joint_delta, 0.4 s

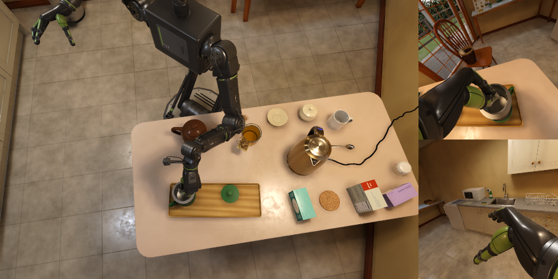R joints 14 118 21 133 72 -54 118, 436 -270 540, 65 41 -63, 71 -64 31, 96, tips 15 -12 123, 21 106 124, 4 106 125, -13 107 122, -28 104 102. L joints 26 33 -5 101 11 -88 66, 560 387 164, 29 -19 -94, -59 -81 -2, 0, tips 16 -39 124, 24 -46 124, 6 -51 126, -10 -43 56, -22 -42 51. Torso joints 420. Base. Camera 651 603 1335, -28 -21 -94, -59 81 -1

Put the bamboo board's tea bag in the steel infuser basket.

L477492497484490538501500t500489496i499504499m499508496r500500500l501500500 B500500500
